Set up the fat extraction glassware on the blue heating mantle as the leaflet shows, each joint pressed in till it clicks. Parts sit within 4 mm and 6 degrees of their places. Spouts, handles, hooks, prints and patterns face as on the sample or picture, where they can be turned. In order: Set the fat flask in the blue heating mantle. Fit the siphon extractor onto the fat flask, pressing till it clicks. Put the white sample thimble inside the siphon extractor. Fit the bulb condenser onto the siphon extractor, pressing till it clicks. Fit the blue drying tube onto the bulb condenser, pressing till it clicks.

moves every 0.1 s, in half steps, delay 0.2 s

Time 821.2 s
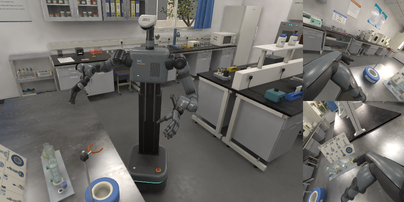C528 R382638522533551421410541489096t517487622i529606624m506607625r482607621e402624648 L518655465419551471467501595096t517513622i529394624m506393625r482393621e583657580

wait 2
Rr501490501
Rr504458495
Rr505437468
Rr503450449
Rr501478455
hold
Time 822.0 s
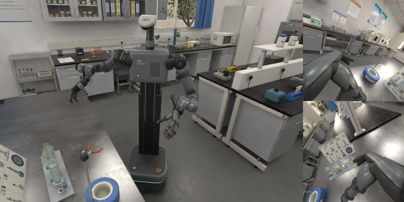C528 R382638522533551421410541489096t517487622i529606624m506607625r487543591e402624648 L518655465419551471467501595096t517513622i529394624m506393625r482393621e583657580

Rr500500492
hold
R500504500 L500504500
R500512500e500514500 L500512500e500514500
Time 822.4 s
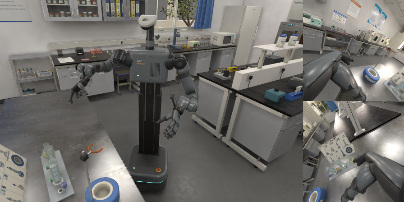C528 R382638522533551421410541489096t517487622i529606624m506607625r487540567e402624648 L518655465419551471467501595096t517513622i529394624m506393625r482393621e583657580

R500526500e500528500 L500526500e500528500
R500536500e500538500 L500536500e500538500
R500546500e502540501 L500546500e501540503
R500550500e502542501 L500550500e501540503
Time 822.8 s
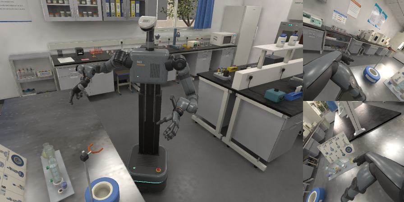C528 R382642522533551421410541489096t517487622i529606624m506607625r487540567e402629648 L518659465419551471467501594096t517513622i529394624m506393625r482393621e583662581

R500546500e502542501 L500546500e502540501
R500542500e500542500 L500542500e500540500
R500540500e500540500 L500540500e500540500
R500536500e498538499 L500536500e500540500
